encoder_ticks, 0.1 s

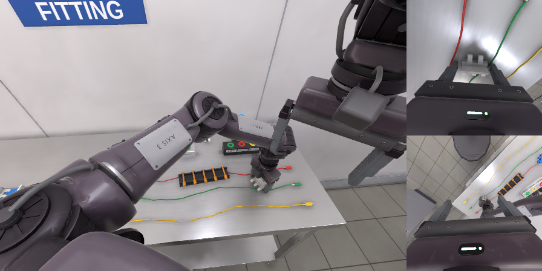R joints 146 12 -102 98 -84 54 173, 376 3 445, 0 0 -100, 0 100 0, 110. L joints 88 3 -127 53 -58 20 -62, 589 79 15, 0 0 -100, -48 -88 0, 76. Torso joints 854. Base. Camera 125 47 670, 60 41 -69, 57 -82 0
3713,2181,887,3162,1094,2666,4018,110,3053,2083,598,2650,1393,2275,1338,76,854,0,0,2048

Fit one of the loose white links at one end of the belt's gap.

3713,2181,886,3161,1094,2666,4017,110,3052,2087,600,2654,1397,2273,1338,47,854,0,0,2048
